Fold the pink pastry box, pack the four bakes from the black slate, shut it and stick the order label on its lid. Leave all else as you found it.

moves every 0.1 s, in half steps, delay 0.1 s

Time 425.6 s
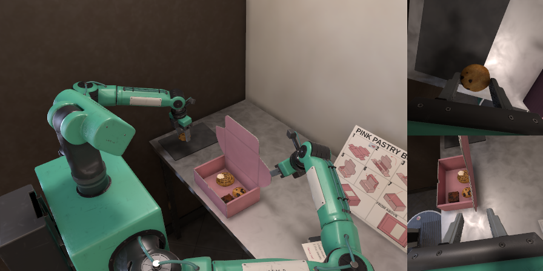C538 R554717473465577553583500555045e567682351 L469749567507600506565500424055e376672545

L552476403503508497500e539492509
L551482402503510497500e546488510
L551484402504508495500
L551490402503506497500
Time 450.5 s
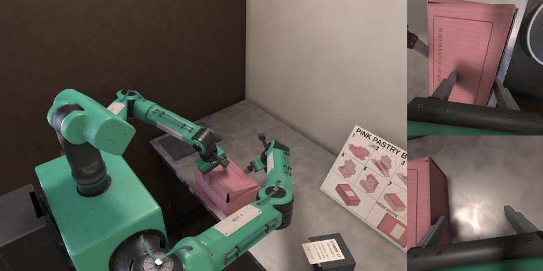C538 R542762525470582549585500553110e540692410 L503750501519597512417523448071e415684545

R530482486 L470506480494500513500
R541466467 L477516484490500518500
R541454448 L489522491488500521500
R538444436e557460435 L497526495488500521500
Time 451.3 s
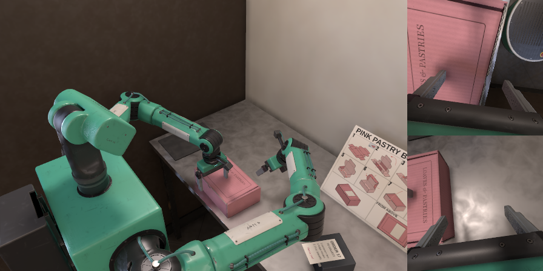C538 R556744506470582549585500552110e558679386 L499755499501600500415501447110e418687545

R511470465e514488470
R504486483e505494491
hold
hold
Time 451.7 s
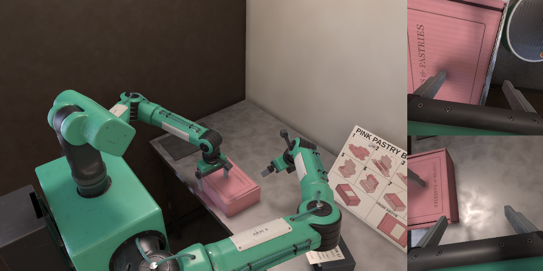C538 R558739500470582549585500553110e560676382 L499755499501600501415501447110e418687545

hold
hold
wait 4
R499500486502502494460 L497490497499500504460
R499500470504504485460 L498474499497500503460
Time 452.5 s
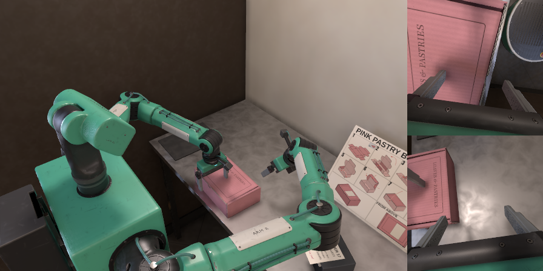C538 R558739500470582549585500553110e560676382 L499755499501600501415502447110e418687545

R500500448506506477460 L503448503498500499460
R499500429510508469461 L507430511498500496460e493470505
R497500419511510465500 L517436533493498489460e479472506
R497502419510510466500 L529452553487498484470e465482507
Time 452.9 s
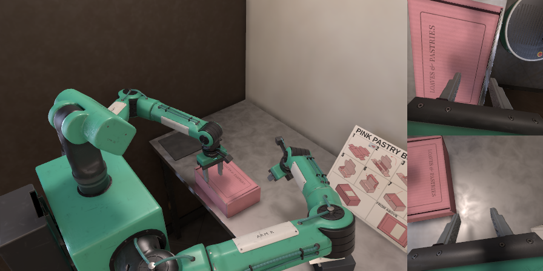C538 R558740490486583554586483548047e565668370 L499745500502600499415501447043e416682545

R496504424510508466500 L533464564485498480500
R495504425509508468500 L534468565485498480500
R495502422509510468500 L534468565487498481500
R499502421511510465500 L534468562488500480500
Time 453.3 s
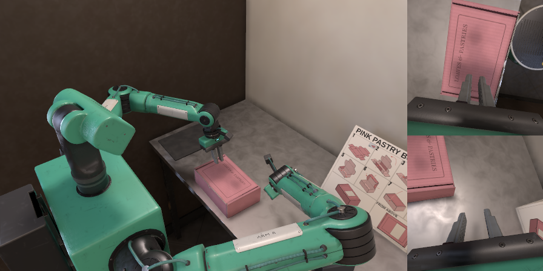C538 R557741471514578561580455539035e567658353 L507736515517598488417508445013e407680547

R501500420512510463500 L527474546490500484500
R499498421510510464500 L517482530493498489500
R497498422510510464500 L507492514
R497498422511508465500 L500496503500500497500
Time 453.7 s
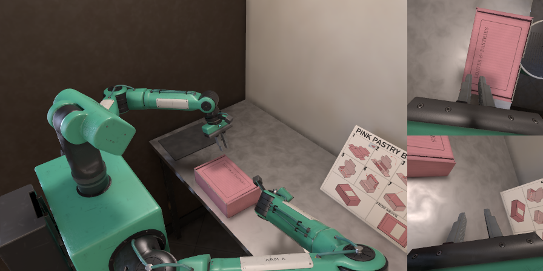C538 R557741453539566565568432529035e568669337 L513731525528594481418513444013e404680547

R496498421511508465500e494542445 L500498497
R496498421510510464500e493542450
R496498421512510463500e489544454
R496498421512510463500e488542456
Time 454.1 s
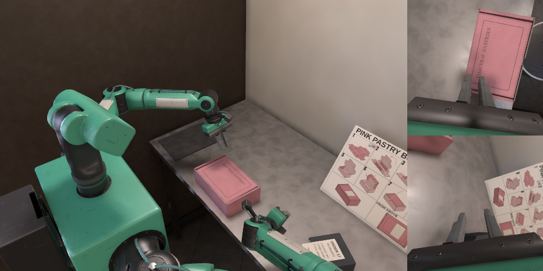C538 R556740436558547566549414518035e566678324 L513731525528594481418513444013e404680547

R500508425511510465500e484550453
R510520432511510465500e477566450
R522542440510510464500e477570462
R530558449508510465500e478568476
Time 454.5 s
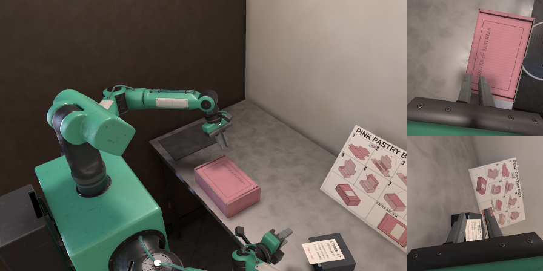C538 R557744420573524564525404507035e562691314 L513731525528594481418513444013e404680547

R527554465507506472500e477562484
R519538477507504482500e484542492
R509520486503502490500e493520499
hold
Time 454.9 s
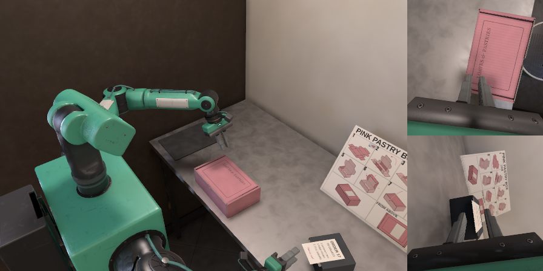C538 R563754413579507561508400501035e558701312 L513731525528594481418513444013e404680547

hold
hold
hold
hold
R514498502
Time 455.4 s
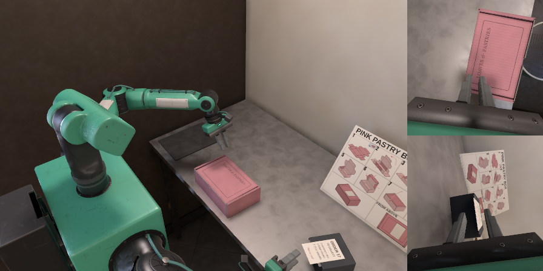C538 R563755413579506561507400501035e558701312 L513731525528594481418513444013e404680547

R531500503
R537500502
R537500502
R537500502
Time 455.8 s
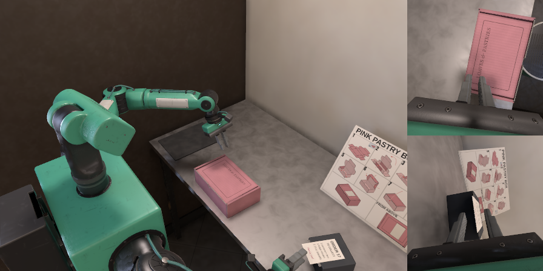C538 R570755414579506561507400501035e558699311 L513731525528594481418513444013e404680547

R531498503
R518498500500502500500
R506498499
hold
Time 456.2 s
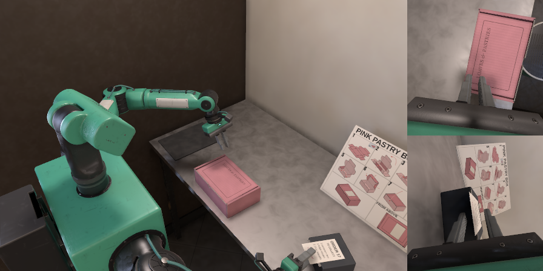C538 R575755415579506561507400501035e558698310 L513731525528594481418513444013e404680547

hold
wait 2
R498498499500500500465
hold
hold
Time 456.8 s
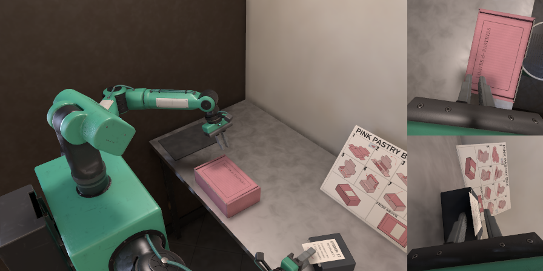C538 R575755415579506561507400501011e558698310 L513731525528594481418513444013e404680547

hold
hold
hold
R497490497e505490504
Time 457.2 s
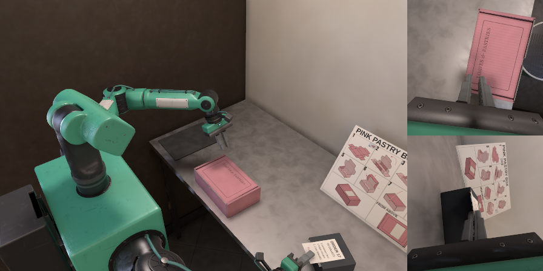C538 R575755415579506561507400501000e558698310 L513731525528594481418513444013e404680547

R494470498
R487448497
R480426496
R466422506501498498500e504472493
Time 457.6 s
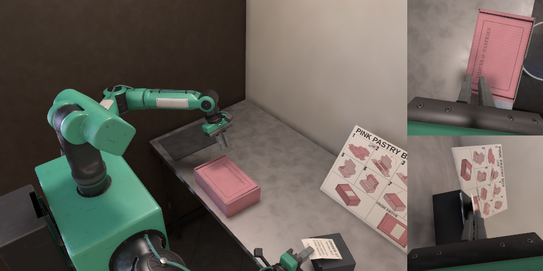C538 R573745414579507561507400501000e558693307 L513731525528594481418513444013e404680547

R450428529501496498500
R439450554500492500500
R433478574500490500500e522518576
R431498583500488500500e520528598
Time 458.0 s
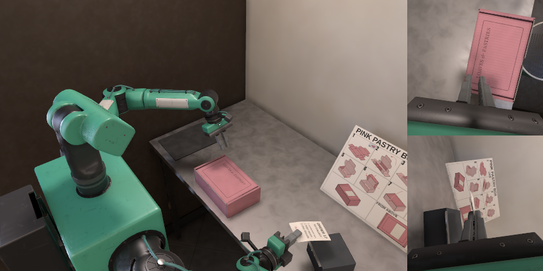C538 R562734423576506564507400501000e560691311 L513731525528594481418513444013e404680547

R430502587500488500500e513534602
R429502584500488500500e506534602
R429504584500488500500e501532602
R429502584500488500500e495530600
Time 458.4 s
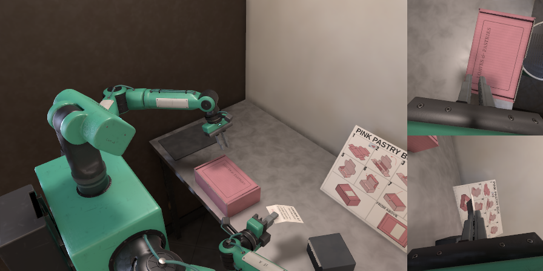C538 R545735444570507571507400502000e564700338 L513731525528594481418513444013e404680547

R429502584502488501500e490526599
R431504583502488501500e484524597
R431504583500488500500e480524593
R431502583500488500500e475522589
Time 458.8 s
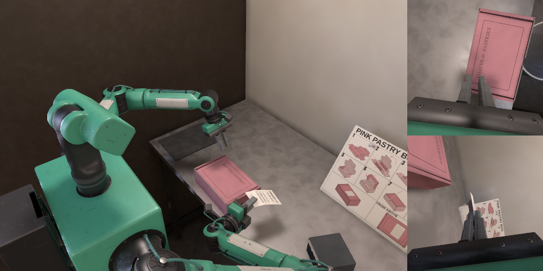C538 R530736463563507577507400503000e560706360 L513731525528594481418513444013e404681547

R431502583500488500500e471518588
R429502584499488502500e468514585
R428502583499488502500e463514581
R430502580500488500500e461512577
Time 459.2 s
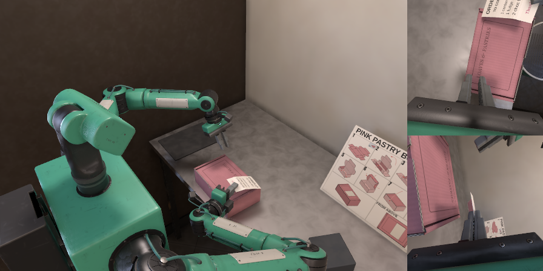C538 R515737483556508582508400504000e553710380 L513731525528594481418513444013e404680547

R433502580500488500500e460510573
R442502569500488500500e464506561
R457500548502492501500e473504542
R474500525502496501500
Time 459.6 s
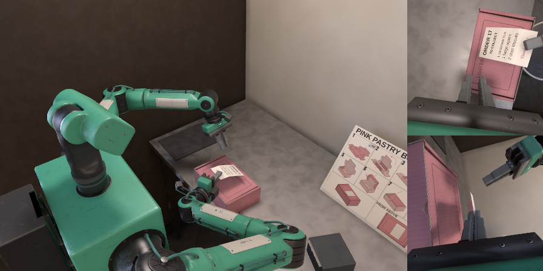C538 R502738498550507586507400504000e545712393 L512731525528594481418513444013e404681547

R489498507
R498498499500498500500
hold
hold
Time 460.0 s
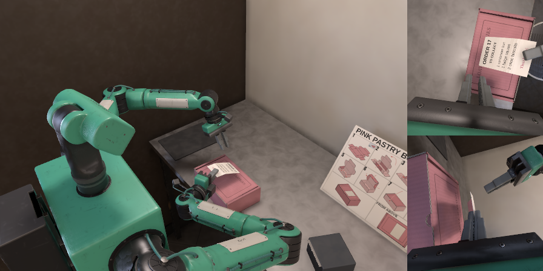C538 R501738499549507587508400504000e544712394 L513731525528594481418513444013e404680547

R504510498
R509524502 L498500496
R509534502 L503506487502500504500
R506538499e493512499 L508514478506502508500
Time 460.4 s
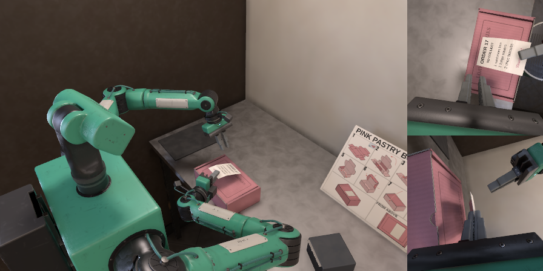C538 R502743500549507587507400504000e543714393 L513732524527595482418512444013e405681547

R504536498 L515528463511504515500
R501528498 L518540450513504519500e573500491
R498516496 L521548447513504522500
L520546451513504519500
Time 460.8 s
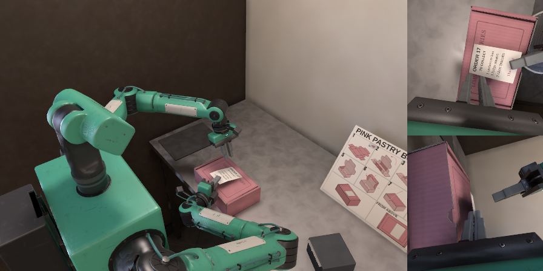C538 R503749500549507587508400504000e542717393 L517740515514599489415506447013e419681545

L512546463510504513500
L504542480505502507500
L499534492
L499530494
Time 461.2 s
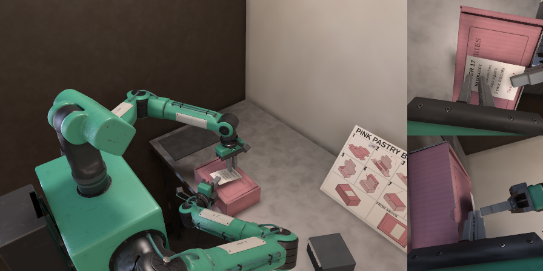C538 R503749500549507587508400504000e542717393 L519749510507600494414503449013e426684543

L500530497
L500526497
L500514497502500501500
L500512497
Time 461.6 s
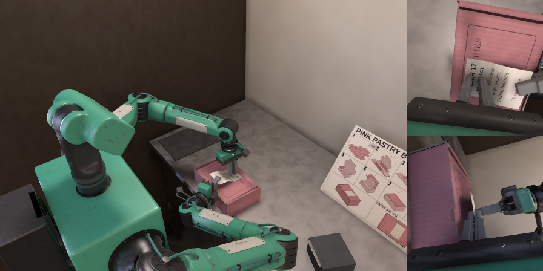C538 R503749500549507587508400504000e542717393 L519754510507600494414503449013e427687542

R500498497
hold
R500498497500500500510
hold
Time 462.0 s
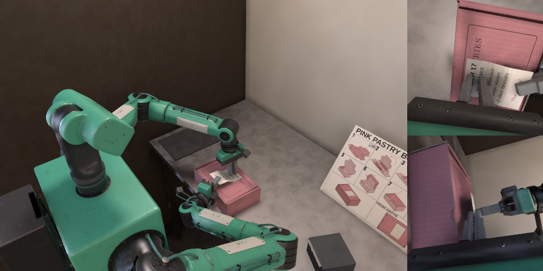C538 R503749500549507587508400504006e542717393 L519754510507600495414503449013e427687542

hold
hold
R500498497
R495496491
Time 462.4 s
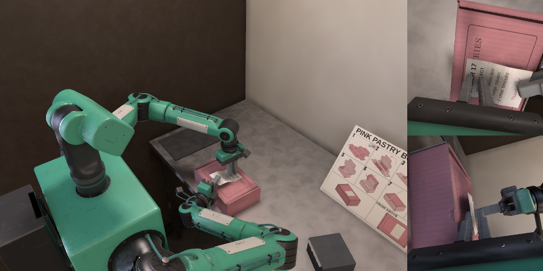C538 R503749500549507587508400504010e542717393 L519754510507600495414503449013e427687542

R490494478 L498508496
R481492463 L498496496
R473486451e506504487 L492484494
R470476446e507498488 L467480477
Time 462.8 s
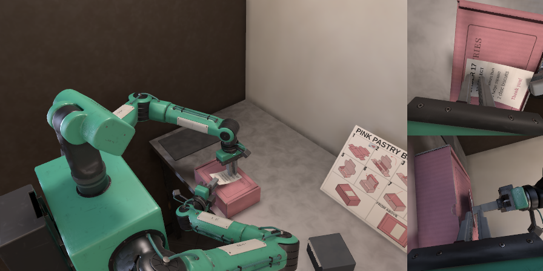C538 R499748493549508587508400504010e543718391 L518753510506600494414502449013e427686542

R470464446e508496491 L444488464
R472458453e509494492 L457508474
R478456461e508492494 L485522490
R488466471e505492497 L500520497
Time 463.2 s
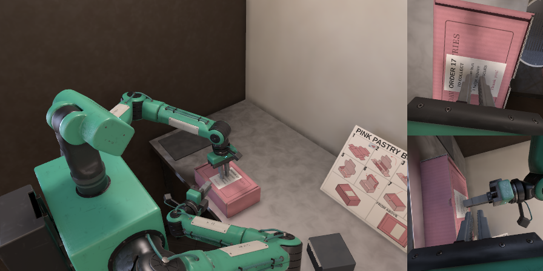C538 R493740484549508587508400504010e544717389 L510754505507600494414503449013e421686544

R493478481
R495490491 L500496497
L495482493
L468480479
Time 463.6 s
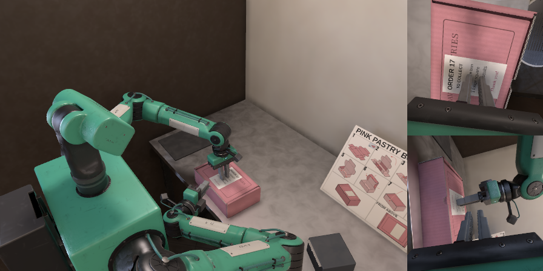C538 R492737481549508587508400504010e545716389 L510754505506600494414502449013e421687544

R498496496 L444488464e467492509
L458508473
L485522490
L500522497
